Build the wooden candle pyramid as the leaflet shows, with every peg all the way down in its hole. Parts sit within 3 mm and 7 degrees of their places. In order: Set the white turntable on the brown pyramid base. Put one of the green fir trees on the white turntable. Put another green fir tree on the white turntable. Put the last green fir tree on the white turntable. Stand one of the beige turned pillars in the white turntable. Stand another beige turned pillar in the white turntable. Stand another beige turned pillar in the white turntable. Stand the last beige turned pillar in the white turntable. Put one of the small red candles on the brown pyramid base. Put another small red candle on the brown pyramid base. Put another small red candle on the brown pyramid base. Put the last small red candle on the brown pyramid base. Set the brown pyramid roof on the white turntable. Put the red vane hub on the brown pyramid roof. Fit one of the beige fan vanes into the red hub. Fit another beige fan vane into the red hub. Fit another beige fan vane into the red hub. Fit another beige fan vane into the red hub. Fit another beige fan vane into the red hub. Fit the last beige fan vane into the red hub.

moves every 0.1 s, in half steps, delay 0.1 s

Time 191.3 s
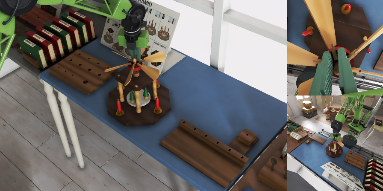C543 R485736564503600509597499475012e408614495

R508432533
R513440549
R515452557
R513468549
R508480533
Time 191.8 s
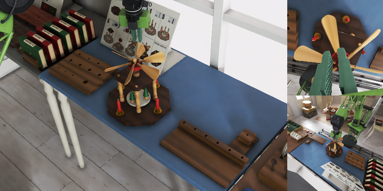C543 R487720575503600509597499475012e406613497

R503490515
R502498505
hold
hold
hold
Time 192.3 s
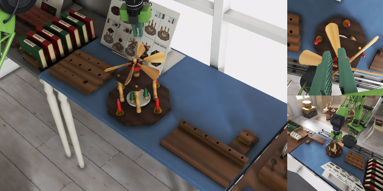C543 R488718578503600509597499475012e406615499

hold
hold
hold
hold
hold
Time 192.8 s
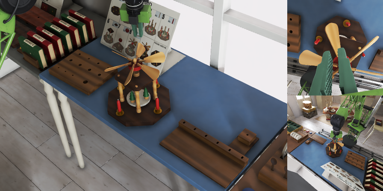C543 R488718578503600509597499475012e406615499

done
